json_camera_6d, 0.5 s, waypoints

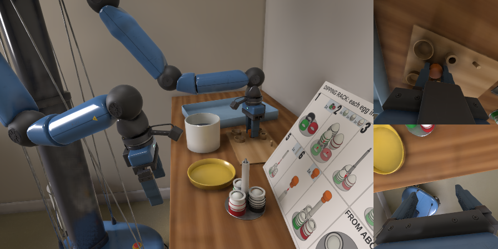R -72 150 601, 26 88 39, 4 40 -92, 94. L 266 30 991, 7 92 39, 24 36 -90, 32. Base. Camera 463, -7 -92 -39
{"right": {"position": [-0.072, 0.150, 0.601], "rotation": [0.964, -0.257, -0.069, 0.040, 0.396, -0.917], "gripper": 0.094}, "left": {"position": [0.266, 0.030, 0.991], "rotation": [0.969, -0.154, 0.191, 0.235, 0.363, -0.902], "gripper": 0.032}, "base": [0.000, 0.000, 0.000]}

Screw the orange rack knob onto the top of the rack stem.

{"right": {"position": [-0.072, 0.151, 0.600], "rotation": [0.964, -0.257, -0.069, 0.041, 0.397, -0.917], "gripper": 0.094}, "left": {"position": [0.253, 0.000, 0.941], "rotation": [0.927, -0.231, 0.295, 0.353, 0.279, -0.893], "gripper": 0.025}, "base": [0.000, 0.000, 0.000]}
